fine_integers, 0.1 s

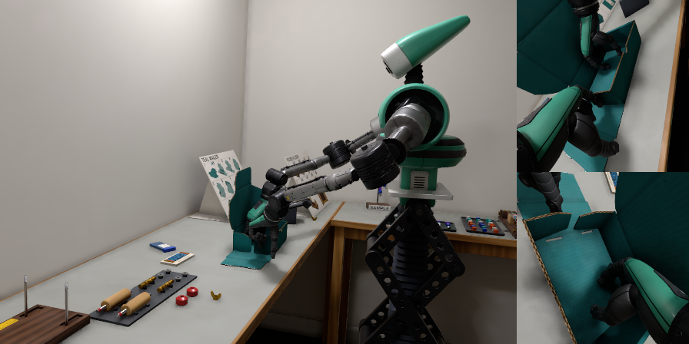R 480 19 824, -23 -19 -95, 82 48 -30, 40, tips 15 18 124, 23 71 124, 6 76 125, -10 40 66, -22 39 60. L 427 206 838, 1 -7 -100, -65 76 -6, 48, tips 15 -3 124, 15 -89 126, 6 -43 74, -10 -40 66, -21 -39 60. Base. Camera 128 1681 1292, 22 -97 -14, -97 -23 5
47956,1906,82367,-14848,-26129,4341,4021,1491,1817,12388,2317,7116,12450,647,7560,12475,-992,3993,6594,-2172,3893,5990,42720,20614,83829,10863,-29336,1086,4844,1522,-291,12435,1479,-8924,12569,623,-4346,7436,-972,-4013,6633,-2120,-3896,5992,0,0,0

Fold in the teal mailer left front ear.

47650,1694,80619,-14747,-25939,4795,6256,1479,1818,12388,2917,10516,12250,626,8549,12682,-994,3998,6607,-2155,3886,5986,42910,17953,84529,11183,-27317,215,4882,1475,-297,12442,1479,-9124,12469,624,-4350,7465,-981,-3956,6625,-2061,-3899,5993,2,3,2
